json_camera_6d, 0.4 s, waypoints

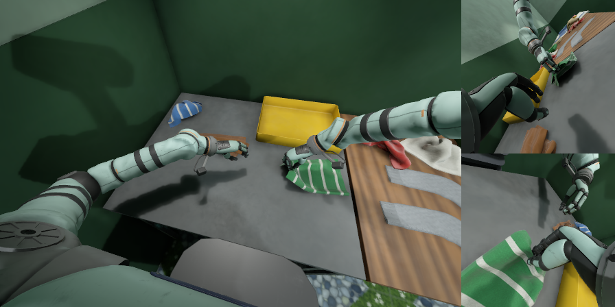R 222 50 620, 6 59 81, -99 -7 12, 1, tips 13 28 105, 18 41 105, 3 42 106. L 33 14 606, 43 43 79, -86 46 22, 22, tips 9 -23 104, 18 -61 105, 3 -53 105. Base. Head 14 49. Camera 1383, -3 -58 -81
{"right": {"position": [0.222, 0.050, 0.620], "rotation": [-0.124, 0.806, -0.578, -0.991, -0.068, 0.118], "gripper": 0.001, "thumb": [0.013, 0.028, 0.105], "index": [0.018, 0.041, 0.105], "middle": [0.003, 0.042, 0.106]}, "left": {"position": [0.033, 0.014, 0.606], "rotation": [0.272, 0.773, -0.573, -0.859, 0.463, 0.217], "gripper": 0.022, "thumb": [0.009, -0.023, 0.104], "index": [0.018, -0.061, 0.105], "middle": [0.003, -0.053, 0.105]}, "base": [0.000, 0.000, 0.000], "head": [0.250, 0.848]}

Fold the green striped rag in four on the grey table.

{"right": {"position": [0.224, 0.047, 0.617], "rotation": [-0.126, 0.806, -0.578, -0.991, -0.071, 0.117], "gripper": 0.000, "thumb": [0.018, 0.064, 0.086], "index": [0.015, 0.019, 0.092], "middle": [0.005, 0.027, 0.097]}, "left": {"position": [0.033, 0.013, 0.605], "rotation": [0.272, 0.773, -0.573, -0.859, 0.463, 0.217], "gripper": 0.022, "thumb": [0.009, -0.022, 0.104], "index": [0.017, -0.060, 0.105], "middle": [0.003, -0.053, 0.105]}, "base": [0.000, 0.000, 0.000], "head": [0.248, 0.848]}
